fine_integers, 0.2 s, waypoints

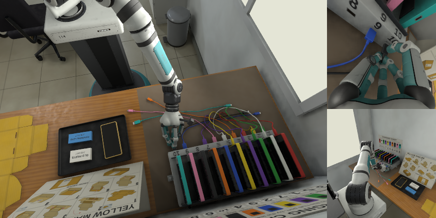R 675 339 841, 80 -17 -58, -25 -97 -7, 0, tips 0 -9 150, 32 -10 144, 5 -1 145, 0 9 151, -6 1 150. Base. Camera 822 288 1599, -38 6 -92, 19 98 -2
67501,33945,84076,27094,-3947,14165,0,0,-898,15027,3152,-1049,14387,509,-102,14528,44,936,15050,-576,58,14985,0,0,0

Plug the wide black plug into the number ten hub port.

67673,34015,84197,27080,-3923,14215,826,0,952,14083,2753,-851,14291,-589,-853,13777,995,-1414,13698,1624,507,13735,-25,-3,6
